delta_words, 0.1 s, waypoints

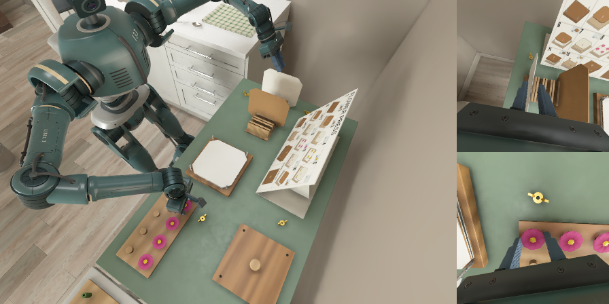R -164 808 273, 0 100 0, -25 0 -97, 45. L 208 630 794, 49 82 -29, -51 0 -86, 21. Base. Camera 1680, -1 85 52, 100 1 0

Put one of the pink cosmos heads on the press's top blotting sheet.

R up 20 tipaway 0 close 3 L right 0 B500500500
